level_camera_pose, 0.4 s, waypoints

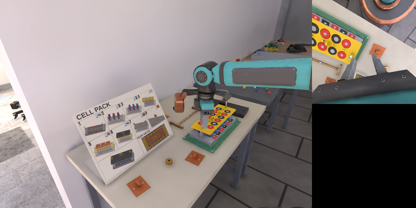R 189 456 678, 1 100 0, -5 0 -100, 47. Base. Camera 605, -2 46 89, 100 5 0
R547614420501600500495500400047 B500500500

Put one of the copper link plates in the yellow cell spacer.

R537631405500600499450499413047
